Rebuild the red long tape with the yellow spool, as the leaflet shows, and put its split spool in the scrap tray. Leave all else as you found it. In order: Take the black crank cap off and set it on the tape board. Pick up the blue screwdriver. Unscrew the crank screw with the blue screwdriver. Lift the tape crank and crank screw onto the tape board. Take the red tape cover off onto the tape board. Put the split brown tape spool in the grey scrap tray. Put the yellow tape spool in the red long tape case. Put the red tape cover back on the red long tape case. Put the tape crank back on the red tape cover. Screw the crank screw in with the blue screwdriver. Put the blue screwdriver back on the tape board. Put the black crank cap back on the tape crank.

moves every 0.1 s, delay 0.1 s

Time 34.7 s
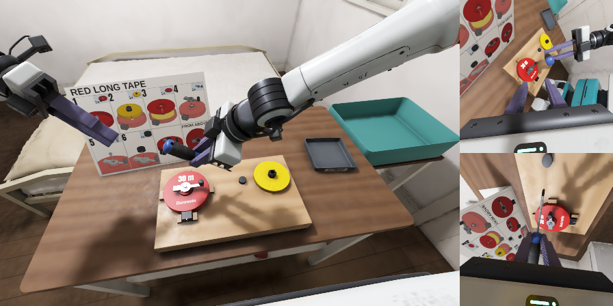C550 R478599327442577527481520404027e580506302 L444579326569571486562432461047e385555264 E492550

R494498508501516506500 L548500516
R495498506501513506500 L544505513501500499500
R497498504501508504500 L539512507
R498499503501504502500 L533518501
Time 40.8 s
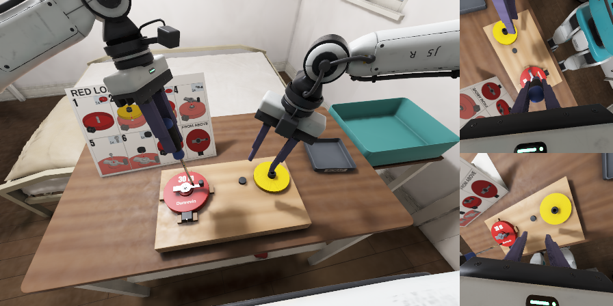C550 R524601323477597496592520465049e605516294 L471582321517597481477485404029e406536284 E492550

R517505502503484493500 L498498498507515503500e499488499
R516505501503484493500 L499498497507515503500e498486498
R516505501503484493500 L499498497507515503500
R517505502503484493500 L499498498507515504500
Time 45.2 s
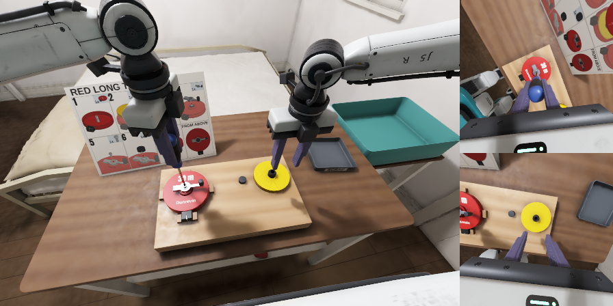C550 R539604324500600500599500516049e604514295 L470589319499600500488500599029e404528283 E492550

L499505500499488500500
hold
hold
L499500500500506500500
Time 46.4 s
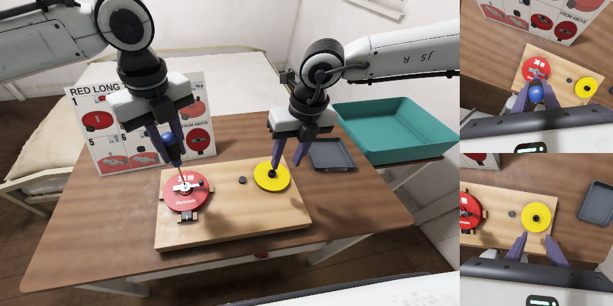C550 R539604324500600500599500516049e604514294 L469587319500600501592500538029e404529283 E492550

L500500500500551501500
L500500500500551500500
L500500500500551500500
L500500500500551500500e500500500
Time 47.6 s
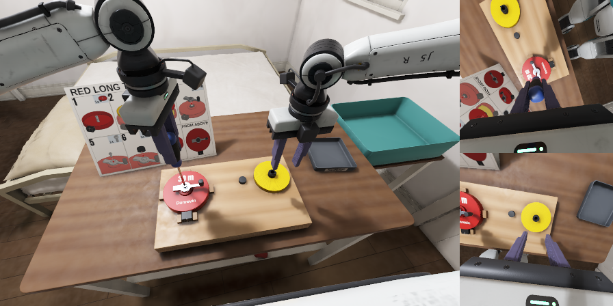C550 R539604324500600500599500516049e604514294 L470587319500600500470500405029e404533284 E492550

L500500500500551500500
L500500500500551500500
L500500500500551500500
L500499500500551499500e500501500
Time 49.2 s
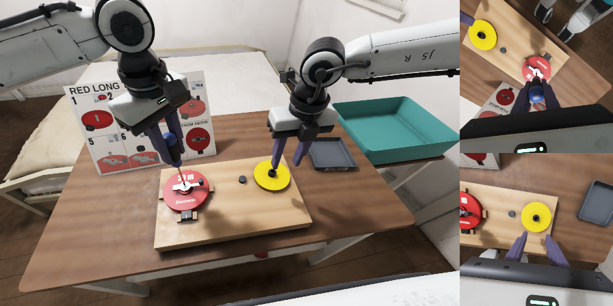C550 R539603324500600500599500516049e604513294 L469588319500600500459500409029e404532283 E492550

L501504500500445499500
L501504500499446499500
L501504500499446499500
L500504500500445499500e498499499
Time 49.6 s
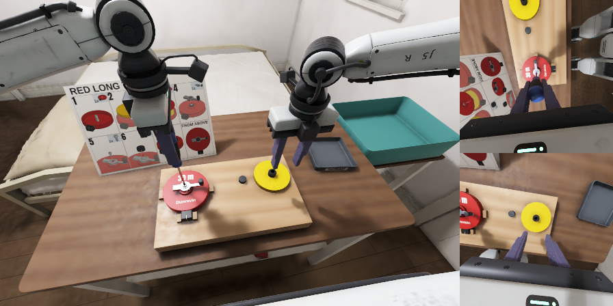C550 R539604324500600500599500516049e604514294 L469588319500600500547501412029e404533284 E492550

L500504500500445499500e500497500
L500504500500445499500e500499500
L500504500500445499500
L500504500500445499500
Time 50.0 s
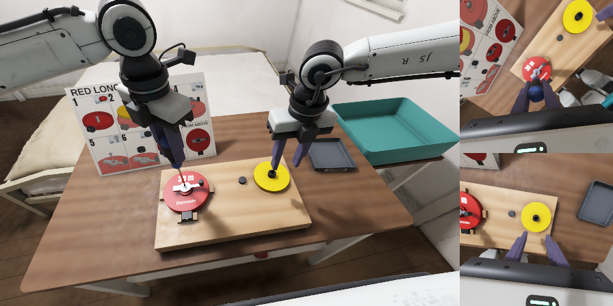C550 R539605324500600500599500516049e604514295 L469589319499600501593501464029e404532283 E492550

L500504500500445499500e499498499
L500504500500445499500e499497499
L500504501500445499500e500499500
L500504501499446499500
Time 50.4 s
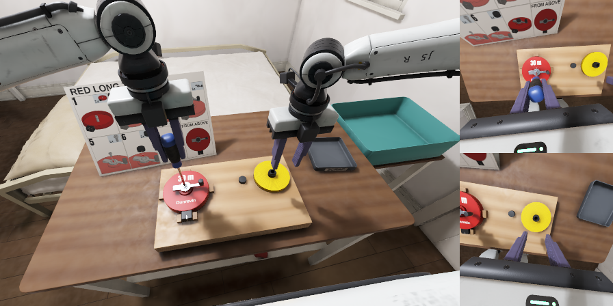C550 R539604324500600500599500516049e604514295 L469589319499600500590500544029e404531283 E492550

L500504500500446499500
L500504500500445500500
L500504500500445500500e499497499
L500504500500445499500e499496499
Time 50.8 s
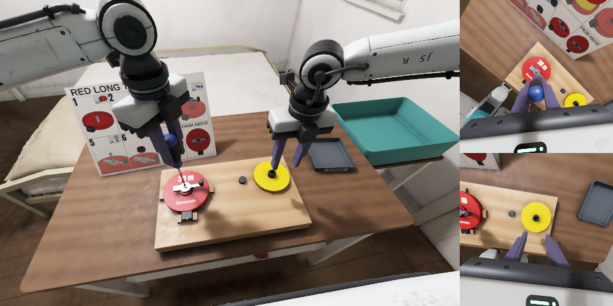C550 R539604324500600500599500516049e604514295 L469589319499600500531500595029e404530283 E492550

L500504500500449499500
L500504500500468499500
L500504500500487500500
hold
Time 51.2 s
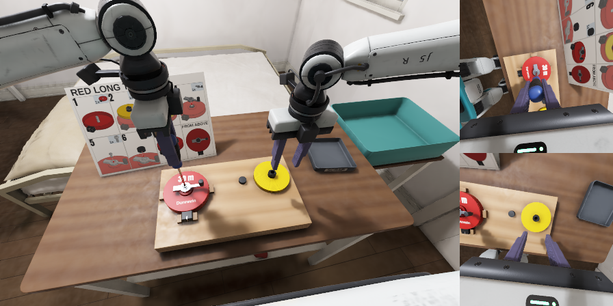C550 R539605324500600500599500516049e604514295 L470589319499600500483500599029e404529283 E492550

hold
L500500500499505499500
L500496500499515499500
L500495500500530500500
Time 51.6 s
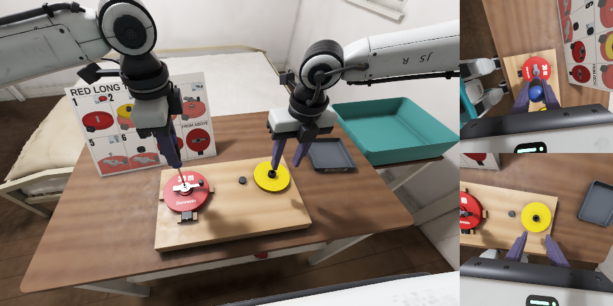C550 R539605324500600499599500516049e604514294 L470588318500600500494500600029e404529283 E492550

L500497500500544500500
L500500500500550500500e500501500
L500500500500551500500
L500499500500551500500
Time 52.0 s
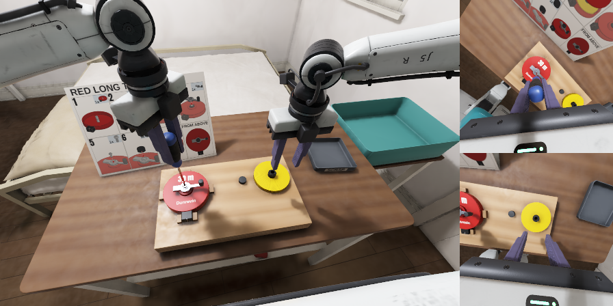C550 R539604324500600500599500516049e604514294 L470587318500600500562500579029e404530283 E492550

L500499500500551500500
L500500500500551500500e500501500
L500501500500551500500
L500500500500551500500
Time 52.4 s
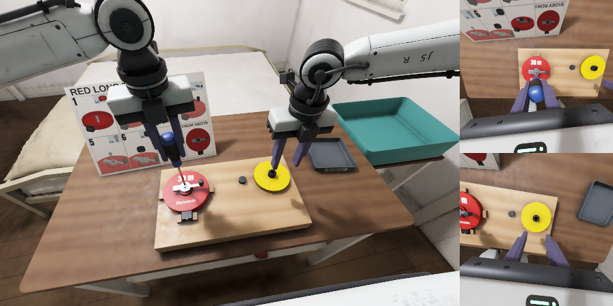C550 R539604324500600500599500516049e604514294 L470587319500600500599500511029e404531283 E492550

L500500500500551501500
L500500500500551501500e500499500
L500499500500551500500
L500499500500551500500
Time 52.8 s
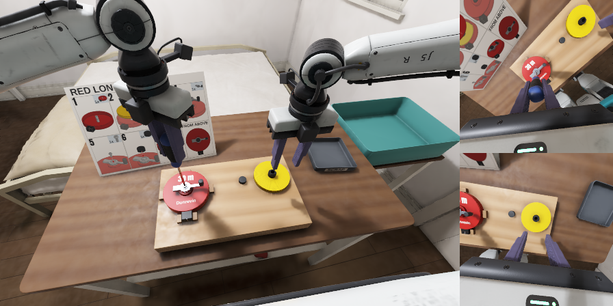C550 R539604324500600500599500516049e604514294 L469587318500600500571500430029e404532283 E492550

L500500500500551500500
L500500500500551500500
L500500500500551500500e500500500
L500500500500551500500
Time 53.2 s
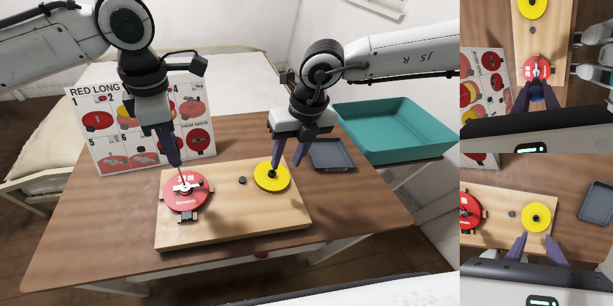C550 R539604324500600500599500516049e604514294 L470587319500600500510500401029e404533284 E492550

L500500500500551500500
L500500500500551500500
L500500500500551500500e500501500
L500500500501551500500
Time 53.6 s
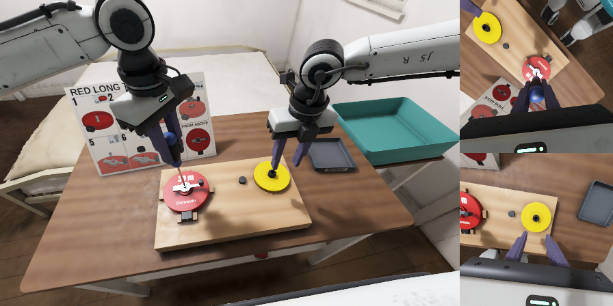C550 R539604324500600500599500516049e604514294 L469587318500600500429500429029e405534284 E492550

L500499500501551500500
L500500500500551500500e500500500
L500500500499548500500
L500502500500530500500
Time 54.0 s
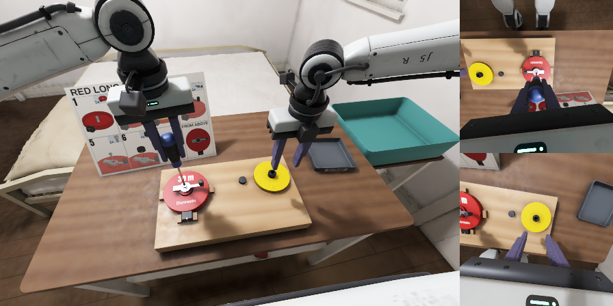C550 R539605324500600500599500516049e604514295 L469588319500600500401500489029e405535284 E492550

L500504500
L500505500
L500505500500496500500
L500504500500478500500
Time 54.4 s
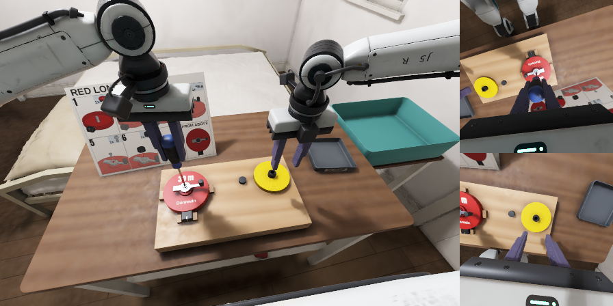C550 R539605324500600500599500516049e604514295 L469589319500600501400500490029e404536284 E492550

L500504500500458500500
L500504500500448500500e500499500
L500504500500446499500e499497499
L500504500500446499500
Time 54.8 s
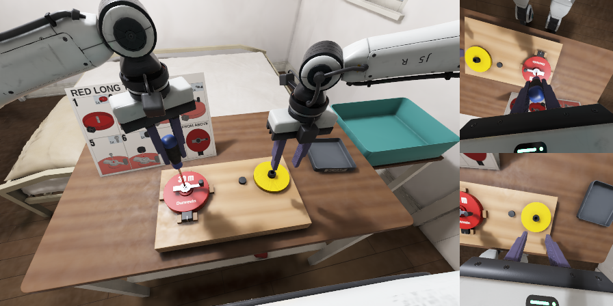C550 R539604324500600500599500516049e604514295 L469588319500600501427500432029e404534284 E492550

L500504500500445500500
L500504500500445500500
L500504500500446499500
L500504500500446499500e498499499
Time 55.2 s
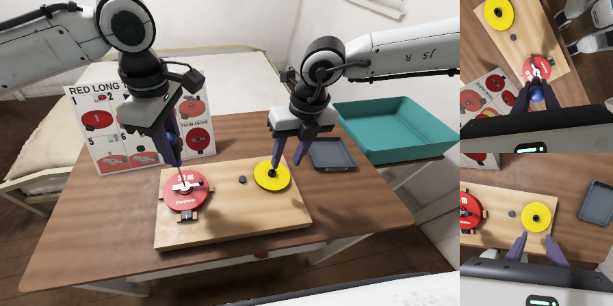C550 R539603324500600500599500516049e604514294 L469588319499600501499501400029e404534284 E492550

L500504500499445499500e500497500
L500504500499445499500
L500504500500445499500
L500504500500446500500
